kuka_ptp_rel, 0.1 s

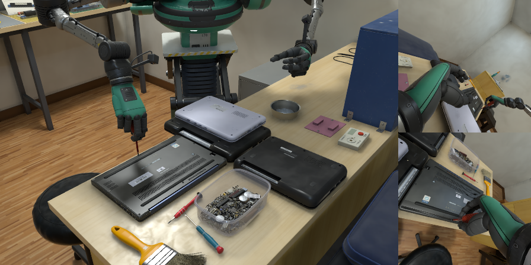R joints 90 62 -96 105 68 -54 24, 531 -232 90, -11 -13 -99, 90 41 -15, 10, tips 16 33 124, 23 59 125, 6 56 125, -10 43 56, -22 42 51. L joints -66 59 32 138 41 22 95, 363 211 207, 37 -93 -2, -93 -36 -3, 42, tips 15 -18 124, 23 -75 126, 6 -75 125, -10 -40 66, -21 -39 60. Torso joints 227. Base. Camera 1373 -137 584, -85 8 -51, 11 99 -2

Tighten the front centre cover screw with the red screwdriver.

R: PTP_REL {A1 -0.35, A2 -0.43, A3 0.26, A4 0.58, A5 -2.92, A6 -2.18, A7 6.96}
R: GRIP(0.6)
L: GRIP(42.0)
